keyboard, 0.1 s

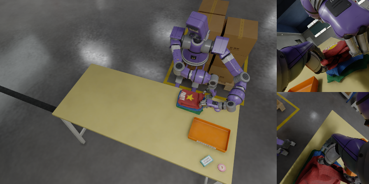R 537 1335 939, -47 86 20, 79 51 -33, 27, tips 15 26 125, 21 68 125, 4 68 125, -12 69 122. L 489 1335 823, -47 86 20, 79 51 -33, 28, tips 14 -26 124, 21 -68 125, 4 -68 125, -13 -69 122. Base. Camera 1432, -4 80 60, 100 5 0

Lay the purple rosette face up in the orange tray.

R> d3 s1 l1 L> d3 f1 s1 l1 x1
